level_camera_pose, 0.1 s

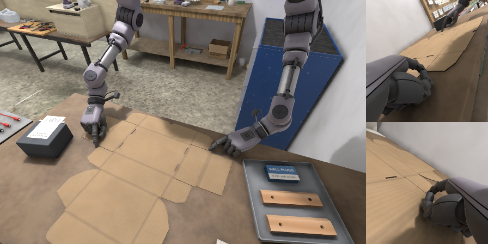R -330 576 511, 14 93 -33, -11 -32 -94, 0, tips 33 78 95, 27 111 121, 5 40 64, -11 37 59, -27 36 54. L 170 576 449, -36 93 4, 87 32 38, 0, tips 33 -78 94, 27 -111 121, 5 -40 64, -11 -38 59, -27 -36 54. Base. Camera 561, 1 69 73, 100 -1 0
R418644378514593467489468406000t500500500i500500500m500500500r500500500l500500500 L542644362464593504587532538000t500500500i500500500m500500500r500500500l500500500 B500500500

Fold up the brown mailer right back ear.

R418644384514594468489469406000i499495502m500499500 L542644358465594504587531538000i500504502m500501500r501501500
